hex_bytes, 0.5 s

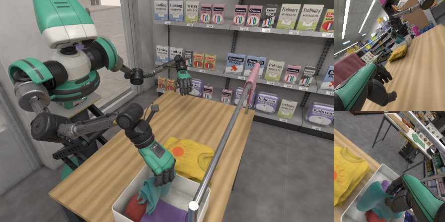R -30 504 410, -14 99 8, 87 16 -46, 6, tips 13 38 123, 21 58 125, 4 60 126, -12 54 122, -28 56 109. L 83 549 1033, 5 91 -41, -12 42 90, 33, tips 15 -23 125, 21 -71 125, 4 -71 125, -13 -72 122, -28 -73 110. Base. Camera 666, -1 55 84, 100 2 0

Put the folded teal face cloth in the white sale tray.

7FE9828A2748801805FFF800800800800800800800800800800800800800800800800800800800800800A7F800800800800800800800800800800800800800800800800800800
